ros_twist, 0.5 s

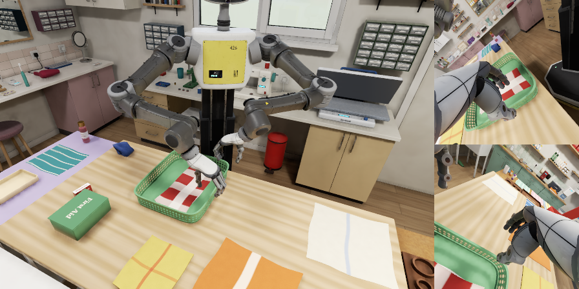R 694 -132 1014, -1 1 -100, 52 85 1, 61, tips 12 12 134, 25 89 136, 7 90 135, -11 90 131. L 521 -28 1014, -1 -2 -100, 52 85 -2, 61, tips 12 -12 134, 25 -89 135, 7 -89 136, -11 -90 131. Base. Camera 1380 -205 1658, -83 12 -55, 13 99 2

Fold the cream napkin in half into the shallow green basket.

right_twist: {linear: {x: 0.091, y: 0.169, z: 0.024}, angular: {x: 0.01, y: -0.02, z: 0.00}}
right_gripper: {position: 0.061}
right_thumb: {thumb_x: 0.000, thumb_y: 0.000, thumb_z: 0.000}
right_index: {index_x: 0.000, index_y: 0.000, index_z: 0.000}
right_middle: {middle_x: 0.000, middle_y: 0.000, middle_z: 0.000}
right_ring: {ring_x: 0.000, ring_y: 0.000, ring_z: 0.000}
left_twist: {linear: {x: 0.103, y: 0.163, z: 0.022}, angular: {x: -0.01, y: 0.00, z: 0.00}}
left_gripper: {position: 0.061}
left_thumb: {thumb_x: 0.000, thumb_y: 0.000, thumb_z: 0.000}
left_index: {index_x: 0.000, index_y: 0.000, index_z: 0.000}
left_middle: {middle_x: 0.000, middle_y: 0.000, middle_z: 0.000}
left_ring: {ring_x: 0.000, ring_y: 0.000, ring_z: 0.000}
cmd_vel: {linear: {x: 0.000, y: 0.000}, angular: {z: 0.000}}
